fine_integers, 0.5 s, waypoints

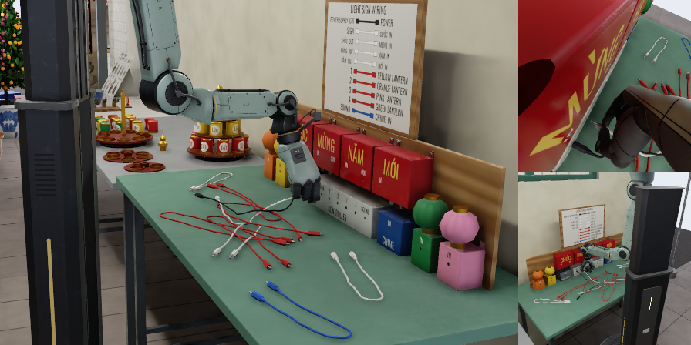R 470 231 39, 7 46 -89, 33 -85 -41, 0, tips 23 43 129, 25 65 132, 8 54 76, -13 52 67. Base. Camera 313 -1598 546, 1 97 -23, 100 -1 2
47009,23096,3868,-26437,-4328,-2013,0,2263,4271,12876,2526,6457,13154,782,5398,7614,-1348,5205,6695,0,0,0

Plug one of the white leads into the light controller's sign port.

48083,23508,3844,-26445,-4326,-2007,42,2467,6384,11596,2926,4359,11623,784,5359,7636,-1345,5209,6687,-5,0,0
